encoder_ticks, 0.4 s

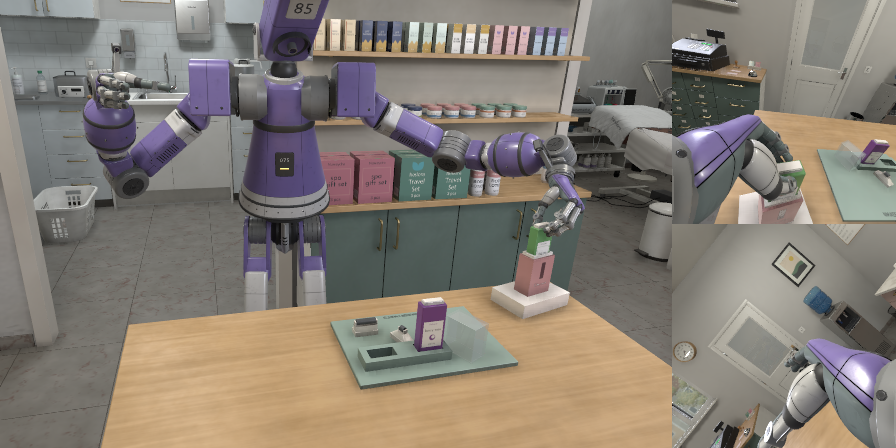R joints 22 44 40 135 81 -63 84, 402 -270 1333, 45 89 -4, 89 -45 3, 96, tips 15 -12 123, 21 106 124, 4 106 125, -13 107 122. L joints 23 61 28 60 91 -75 -4, 429 582 1046, 24 -62 -75, -92 -38 2, 19, tips 15 -28 124, 24 -62 125, 7 -63 125, -10 -44 56. Torso joints 505. Base. Camera 1441 -12 1438, -93 11 -35, 11 99 3
2302,2549,2503,3586,2969,1333,3007,96,15,-12,123,21,106,124,4,106,125,-13,107,122,2312,2738,2366,2734,3079,1194,1999,19,15,-28,124,24,-62,125,7,-63,125,-10,-44,56,505,0,0,2048

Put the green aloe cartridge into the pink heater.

2302,2548,2504,3586,2969,1333,3007,96,15,-12,123,21,106,124,4,106,125,-13,107,122,2320,2705,2352,2691,3072,1216,1943,4,18,-42,120,23,-56,123,6,-56,122,-10,-44,55,505,0,0,2048
